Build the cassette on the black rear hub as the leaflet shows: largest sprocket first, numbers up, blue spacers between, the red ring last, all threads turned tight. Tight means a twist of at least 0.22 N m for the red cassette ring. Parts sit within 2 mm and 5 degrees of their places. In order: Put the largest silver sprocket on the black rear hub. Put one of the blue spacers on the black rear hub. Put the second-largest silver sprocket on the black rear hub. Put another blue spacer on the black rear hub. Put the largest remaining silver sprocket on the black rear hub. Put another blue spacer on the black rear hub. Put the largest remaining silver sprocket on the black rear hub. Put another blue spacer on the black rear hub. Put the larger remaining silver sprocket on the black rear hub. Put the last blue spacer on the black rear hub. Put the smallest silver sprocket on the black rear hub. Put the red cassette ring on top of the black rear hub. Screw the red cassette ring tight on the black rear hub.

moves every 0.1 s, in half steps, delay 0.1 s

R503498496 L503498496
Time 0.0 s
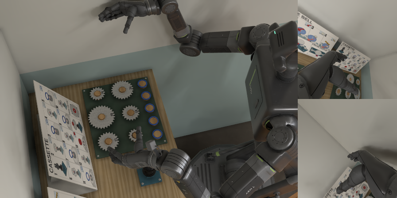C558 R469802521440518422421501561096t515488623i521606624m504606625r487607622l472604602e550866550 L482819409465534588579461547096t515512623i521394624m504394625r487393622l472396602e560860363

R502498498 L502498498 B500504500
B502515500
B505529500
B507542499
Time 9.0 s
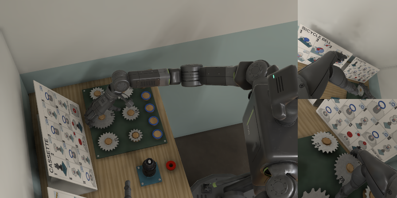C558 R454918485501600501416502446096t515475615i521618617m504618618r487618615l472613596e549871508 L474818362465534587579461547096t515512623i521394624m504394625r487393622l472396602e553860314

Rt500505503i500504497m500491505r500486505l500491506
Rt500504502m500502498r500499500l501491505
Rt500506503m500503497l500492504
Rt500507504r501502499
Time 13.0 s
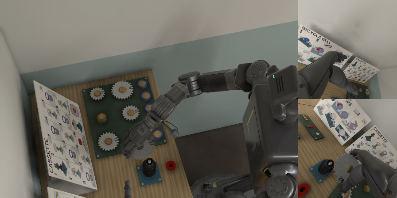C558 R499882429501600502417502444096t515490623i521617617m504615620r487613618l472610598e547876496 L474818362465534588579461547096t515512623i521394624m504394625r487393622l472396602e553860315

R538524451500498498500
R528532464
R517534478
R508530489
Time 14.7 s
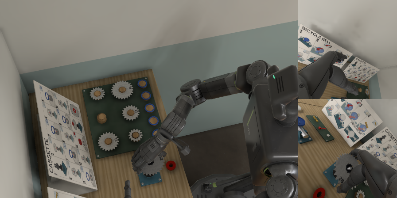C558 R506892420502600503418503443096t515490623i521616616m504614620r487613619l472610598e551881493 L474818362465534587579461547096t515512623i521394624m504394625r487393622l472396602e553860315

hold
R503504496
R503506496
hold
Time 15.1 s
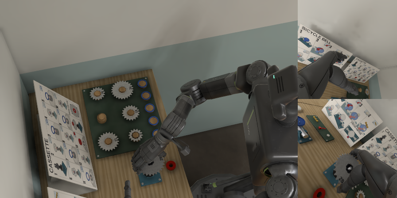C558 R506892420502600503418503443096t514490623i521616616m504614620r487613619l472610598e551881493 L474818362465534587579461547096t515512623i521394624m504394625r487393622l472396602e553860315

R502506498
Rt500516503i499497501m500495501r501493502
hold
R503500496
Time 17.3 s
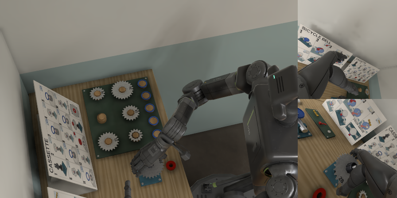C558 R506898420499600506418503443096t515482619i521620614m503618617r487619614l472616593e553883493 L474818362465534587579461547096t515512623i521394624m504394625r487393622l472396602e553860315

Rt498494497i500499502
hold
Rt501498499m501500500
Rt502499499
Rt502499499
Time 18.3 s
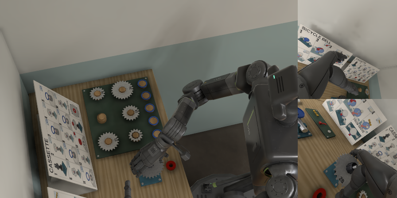C558 R506899420499600506418503443096t515475615i521619616m504619617r487620613l472617593e553883493 L474818362465534587579461547096t515512623i521394624m504394625r487393622l472396602e553860315

R501472496
R501454496
R503446496
R503444496
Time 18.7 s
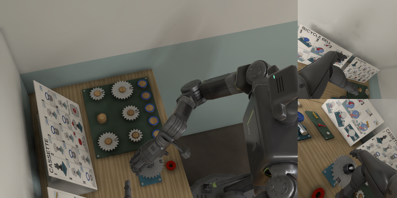C558 R505891420499600506418503443096t515475615i521619616m504619617r487620613l472617593e550881492 L474818362465534587579461547096t515512623i521394624m504394625r487393622l472396602e553860315

R503448496
R503460496
R502470498
R503484496
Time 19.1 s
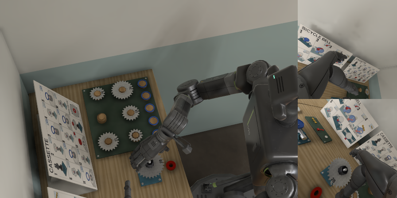C558 R506883420499600506418503443096t515475615i521619616m504619617r487620613l472617593e546877490 L474818362465534587579461547096t515512623i521394624m504394625r487393622l472396602e553860315

hold
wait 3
Rt500503502i501497502m500498501r500491503l500498502
Rt501506505i502492506m501494504r500457503l501478512
Rt500510506i502488507m502490506r501428478l505443509
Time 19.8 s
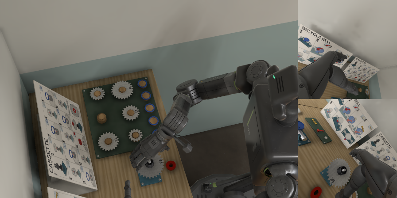C558 R506882420499600506418503443096t515475616i521618617m504619618r487618614l472616593e546877489 L474818362465534587579461547096t515512623i521394624m504394625r487393622l472396602e553860315

Rt502510505m502490506r502436453l507428480
Rt500507503m501493504l505449456
Ri501498501
Rr501499492l500499483
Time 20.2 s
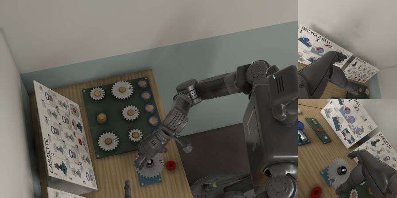C558 R506882420499600506418503443096t516487623i523606624m506607625r489540573l478538571e546877489 L474818362465534587579461547096t515512623i521394624m504394625r487393622l472396602e553860315

Rr501500495l501500497
Rl501500498
R502502502t499509501i500493501m500496500l501500497
R504500515t499515501i500488501m500490500r500500499
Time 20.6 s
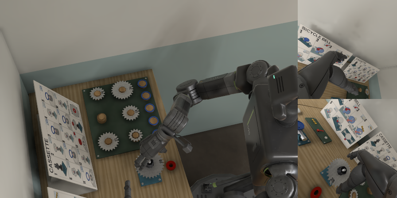C558 R506882420499600506418503443096t516488623i524605624m506606625r490540567l479538562e546877490 L474818362465534587579461547096t515512623i521394624m504394625r487393622l472396602e553860315

R507500533t500516501i500486500m500488500
R511498550498504500500t500513500i500488500m500488500
R512500567498506500500t500507500i500488500m500488500
R514502579498510500500t500507500i500494500m500488500
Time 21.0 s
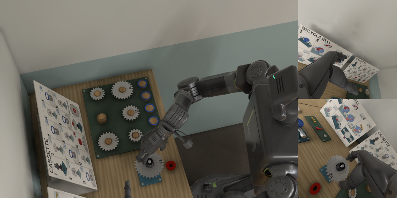C558 R507882428499600506417503444068t515507624i524588625m506592625r490540566l479539560e549878497 L474818362465534588579461547096t515512623i521394624m504394625r487393622l472396602e553860315

R517510590498512500500i500495500m500495500
R518526596496516501500m500496500
R518544594496518501500t500504500i500497500m500499500r500500499
R515564585496518501500t500499500i500499500r500501500
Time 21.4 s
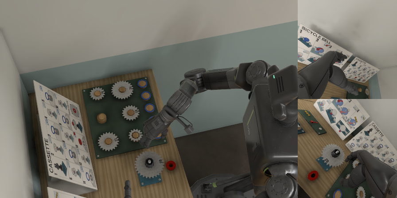C558 R509883443499600504413501450056t515511624i524582625m506584625r490540566l479539560e556879508 L474818362465534588579461547096t515512623i521394624m504394625r487393622l472396602e553860315

R513574571496516501500t500499500m500499500
R512578556496514499500t500499500i500501500
R509572546498512500500m500499500
R508562538m500499500
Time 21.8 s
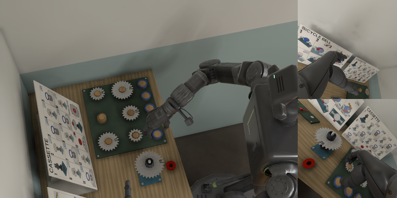C558 R511896457499600500408499460055t515512624i524581625m506582625r490541566l479539560e573882522 L474818362465534587579461547096t515512623i521394624m504394625r487393622l472396602e553860315

R507552531r500499500
R506538525
R504526517
hold
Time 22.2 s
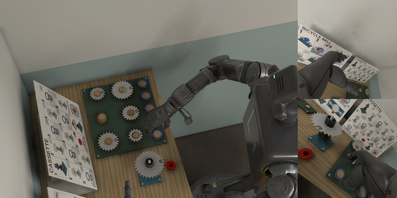C558 R512907465499600500407499463055t515512624i524581625m506581625r490540566l479539560e584882528 L474818362465534587579461547096t515512623i521394624m504394625r487393622l472396602e553860315

R502506500500500500500
hold
hold
R503518494
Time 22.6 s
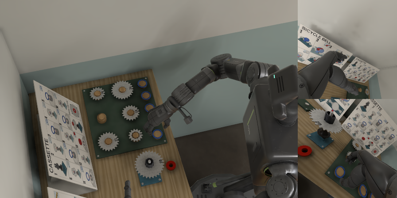C558 R512907466499600500407499463055t515512624i524581625m506581625r490540566l479539560e585882528 L474818362465534587579461547096t515512623i521394624m504394625r487393622l472396602e553860315

R503532494
R503544492498502500500
R503542494
R503534496
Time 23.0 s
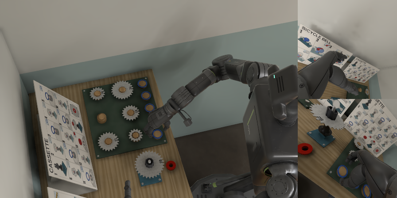C558 R512914465499600499407498464055t515512624i524581625m506581625r490540566l479539560e588884527 L474818362465534587579461547096t515512623i521394624m504394625r487393622l472396602e553860315

R503526496
R501514496
hold
hold
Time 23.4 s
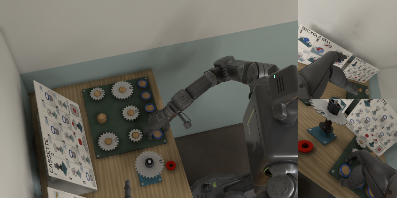C558 R512917465499600499407498464055t515512624i524581625m506581625r490540566l479539560e589885527 L474818362465534587579461547096t515512623i521394624m504394625r487393622l472396602e553860315

Rt500503500i500497500m500497500
Rt500505500i500495500m500495500
Rt500505500i500495500m500495500
Rt500504500i500495500m500495500
Rt500504500i500496500m500496500
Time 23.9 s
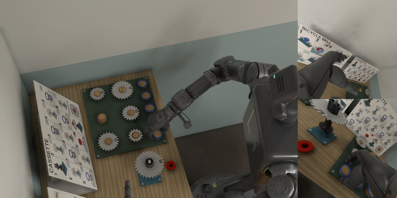C558 R512917465499600499407498464044t515517624i524576625m506576625r490540566l479539560e589885527 L474818362465534587579461547096t515512623i521394624m504394625r487393622l472396602e553860315

Rt500504500
Rt500502500
Rr500501498l500501498
Rt500503500i500498500m500498500
Rr500500498
Rr500500498l500500499
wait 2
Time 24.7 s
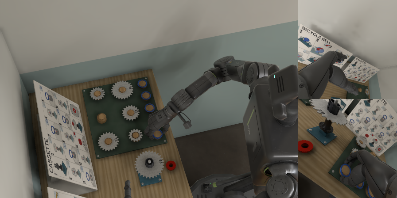C558 R512917465499600499407498464040t515518625i524573626m506574626r490541563l479539557e589885527 L474818362465534587579461547096t515512623i521394624m504394625r487393622l472396602e553860315

R503494496
R503486496
R501468494
R500456490502498500500
R497438479502494500500
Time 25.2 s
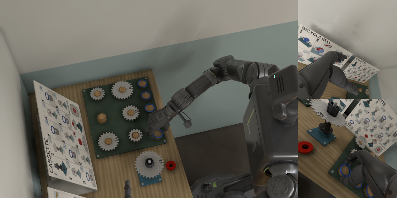C558 R513914465499600499407498464041t515518625i524573626m506574626r490541563l479539557e588884527 L474818362465534587579461547096t515512623i521394624m504394625r487393622l472396602e553860315

R495428465500492500500
R492416448498488500500
R488412433498486500500
R486410421500482500500
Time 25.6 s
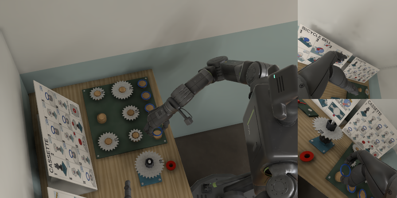C558 R511899459499600499409498458040t515518625i524573626m506574626r490541563l479539557e575882523 L474818362465534587579461547096t515512623i521394624m504394625r487393622l472396602e553860315

R483414412500480500500
R481432400500480500500
R480452394498482500500
R480476390498486500500
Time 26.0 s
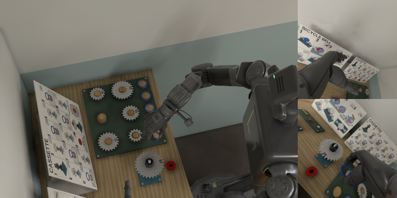C558 R508885445498600499414498449040t515518625i524573626m506574626r490541563l479539557e560880513 L474818362465534587579461547096t515512623i521394624m504394625r487393622l472396602e553860315

R481494398498490500500
R485514413
R488526433
R494532459500500502500
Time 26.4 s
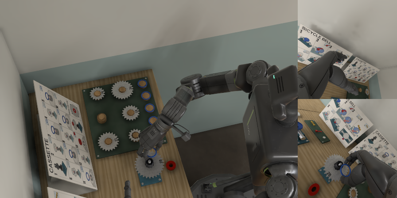C558 R504883424499600498418498442040t515518625i524573626m506574626r490541563l479539557e550879495 L474818362465534587579461547096t515512623i521394624m504394625r487393622l472396602e553860315

R497530477
R499520492
hold
hold
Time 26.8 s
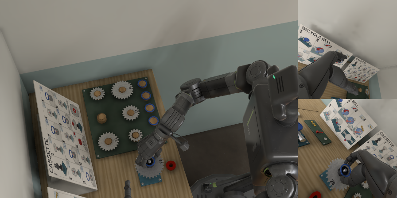C558 R503888421498600498418497443040t515518625i524573626m506574626r490541563l479539557e551881494 L474818362465534587579461547096t515512623i521394624m504394625r487393622l472396602e553860315

hold
R503502496502500500500
R503504496504500499500
R501506496506500499500
R501506496
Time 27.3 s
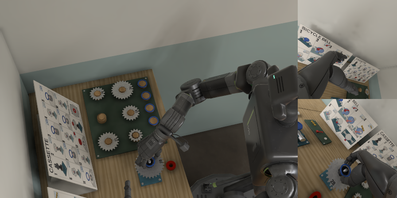C558 R503888421499600499418498442040t515518625i524573626m506574626r490541563l479539557e550880493 L474818362465534588579461547096t515512623i521394624m504394625r487393622l472396602e553860315

R501506496
R502506498
R502506498
R502506498
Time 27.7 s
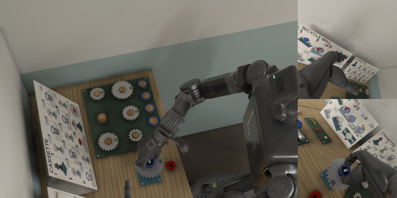C558 R503889421499600501418499442040t515518625i524573626m506574626r490541563l479539557e550881493 L474818362465534587579461547096t515512623i521394624m504394625r487393622l472396602e553860315

hold
R503506496
hold
hold
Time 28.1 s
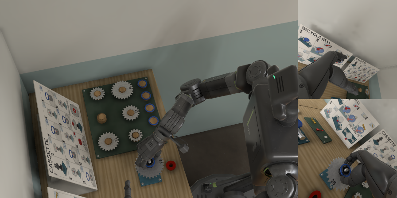C558 R503890421499600501418499442040t515518625i524573626m506574626r490541563l479539557e551881493 L474818362465534587579461547096t515512623i521394624m504394625r487393622l472396602e553860315

hold
R500508498
R500514498500500502500
R502518498
R503516496
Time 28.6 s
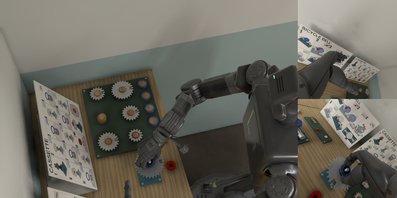C558 R503891421498600500418499442040t515518625i524573626m506574626r490541563l479539557e552882494 L474818362465534587579461547096t515512623i521394624m504394625r487393622l472396602e553860315

Rt500501500i500499500m500499500
Rt500499500i500501500m500501500
Rt500499500i500502500m500502500
Rt500498500i500503500m500503500
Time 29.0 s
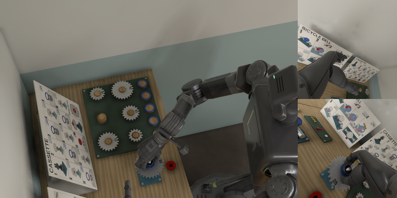C558 R503893421498600500418498442042t515517625i524574626m506574626r490541563l479539557e552882494 L474818362465534587579461547096t515512623i521394624m504394625r487393622l472396602e553860315

R502502498t500497500i500503500m500503500
Rt500495500i500506500m500505500r500500501
Rt500497500r500500502l500500501
Ri500503500l500500502
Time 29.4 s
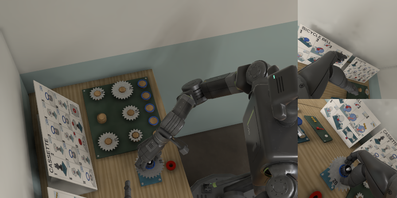C558 R503893421498600500418498442051t515513625i524579626m506579626r490540563l479539557e552882494 L474818362465534587579461547096t515512623i521394624m504394625r487393622l472396602e553860315

Rr500500502
hold
hold
R501490496t500501500
R503476496
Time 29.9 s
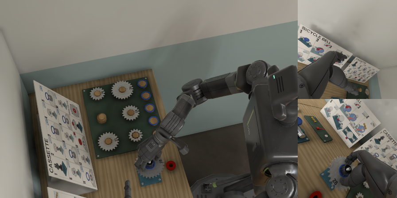C558 R503893421498600500418499442053t515513625i524581626m506581626r490540566l478539559e552882494 L474818362465534587579461547096t515512623i521394624m504394625r487393622l472396602e553860315

R503460496500500502500
R500454502t500497500i500503500m500502500
R494452523t500492500i500508500m500508500
R488456551500502498500t500486500i500513500m500513500
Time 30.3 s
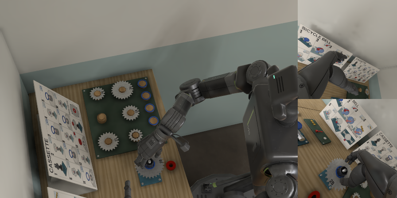C558 R503884422497600500418498442058t515510625i524584626m506584626r490540566l478539559e549879494 L474818362465534588579461547096t515512623i521394624m504394625r487393622l472396602e553860315

R479472582500508498500t500483500i500516500m500516500
R474490603500512498500t500483498i499516499m500517499
R471508613500516498500t500488498i499511498m500513499
R470514615500518498500
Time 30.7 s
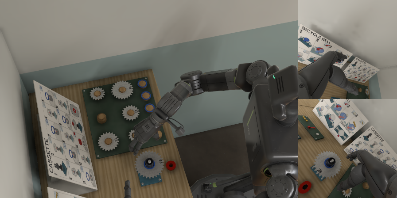C558 R499881437498600500415498447096t515492624i524603625m506602626r490540566l478539559e550876502 L474818362465534588579461547096t515512623i521394624m504394625r487393622l472396602e553860315

R471522613502520498500
R473528611502520498500
R471534611501522496500
R471538611501524496500
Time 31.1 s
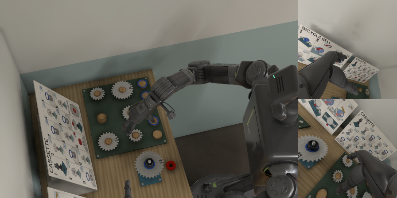C558 R492886462500600501408500460096t515487623i523601626m506607625r490540566l478539559e560875518 L474818362465534587579461547096t515512623i521394624m504394625r487393622l472396602e553860315

R471538611501524496500
R473538611502522498500
R473536611500522498500
R473538609500522498500
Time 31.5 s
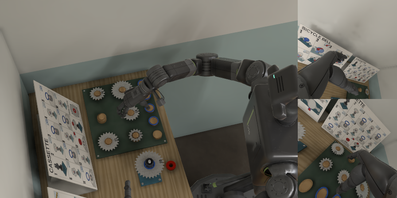C558 R486893484502600501404502474096t515487623i523601626m506607625r490540566l478539559e568874527 L474818362465534587579461547096t515512623i521394624m504394625r487393622l472396602e553860315

R471538609500520498500
R471538609502516498500
R474536603502514498500
R477534596502510498500
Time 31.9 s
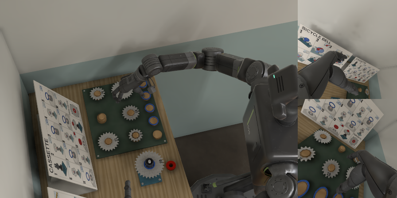C558 R481899502504600500401504484096t515487623i523601626m506607625r490540566l478539559e572872531 L474818362465534587579461547096t515512623i521394624m504394625r487393622l472396602e553860314

R482532578500506500500
R484530564
R489526545
R493520531
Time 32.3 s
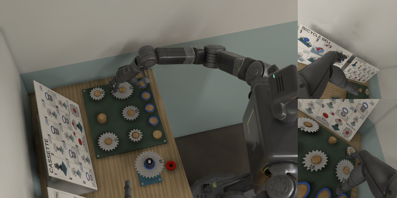C558 R477905518504600500401504488096t515487623i523601626m506607625r490540566l478539559e574871533 L474818362465534587579461547096t515512623i521394624m504394625r487393622l472396602e553860314

R498512514
hold
R503500496
hold
hold
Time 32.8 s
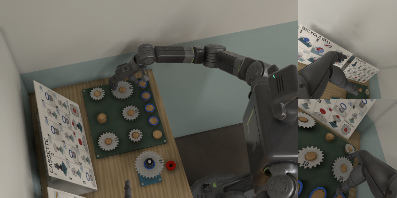C558 R476907520504600500401504488096t515487623i523601626m506607625r490540566l478539559e574871534 L474818362465534587579461547096t515512623i521394624m504394625r487393622l472396602e553860314

hold
hold
R503498494
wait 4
Rt500497499i500509497m500501499r500500502
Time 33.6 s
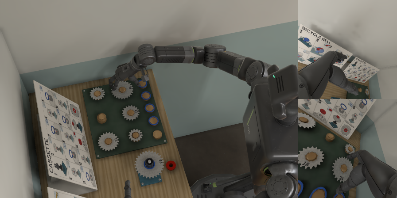C558 R476907520504600500401504488096t515487623i523601626m506607625r490540566l478539559e574870534 L474818362465534587579461547096t515512623i521394624m504394625r487393622l472396602e553860314

Rt499490495i500517492m499508496r499499512l501499507
Rt499483490i499522487m499515491r496523541l499505529
Rt503481486i498521484m498516489r494564545l494539545
Rt503486488m498515488r496582525l489578522
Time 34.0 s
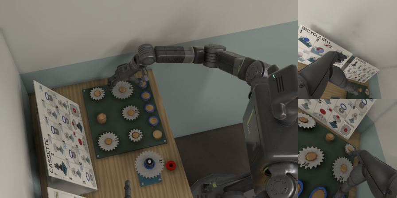C558 R476907520504600500401504488096t515471614i522623614m505620617r487563608l477546592e574870534 L474818362465534587579461547096t515512623i521394624m504394625r487393622l472396602e553860314

Rt501493493m499510491r500560500l490576496
Rt498497497r503526492
Rt498499499r502514493l502512490
R503502496t499502502i500496503m500497503r501504500
